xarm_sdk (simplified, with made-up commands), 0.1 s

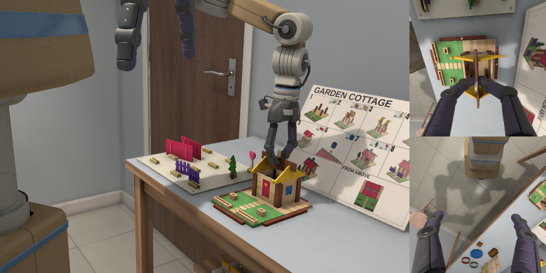R 345 -51 386, 0 0 -100, 0 100 0, 126, tips 0 -74 146, 0 74 147. L 397 477 99, -3 -4 -100, 58 82 -5, 0, tips 0 6 145, 0 -7 146. Base. Camera 536 -445 417, -32 91 -28, 94 34 3
right.set_servo_cartesian([345.3, -50.7, 385.9, -179.9, -0.1, -180.0])
right.set_gripper_position(850)
right.move_thumb(0.0, -74.4, 146.1)
right.move_index(0.0, 73.6, 146.7)
left.set_servo_cartesian([396.9, 477.4, 99.5, -177.1, 0.3, 144.7])
left.set_gripper_position(0)
left.move_thumb(0.0, 6.3, 145.1)
left.move_index(0.0, -7.0, 146.3)
base.move(0.0, 0.0, 0.0)

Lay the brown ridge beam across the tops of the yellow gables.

right.set_servo_cartesian([345.2, -50.8, 386.0, -179.8, -0.1, -180.0])
left.set_servo_cartesian([395.9, 476.9, 89.0, -177.1, 0.1, 144.7])
left.set_gripper_position(1)
left.move_thumb(0.0, -19.0, 129.4)
left.move_index(0.0, 32.0, 118.3)
base.move(0.2, -0.1, 0.0)
